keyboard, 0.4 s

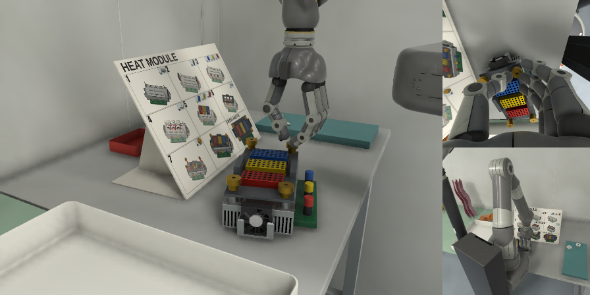R 150 246 744, 0 100 0, 83 0 -55, 14, tips 0 -20 176, 30 17 178, 0 17 178, -30 17 178. Base. Camera 361, 0 35 94, 100 0 0

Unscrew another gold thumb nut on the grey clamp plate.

> d1 f7 e33
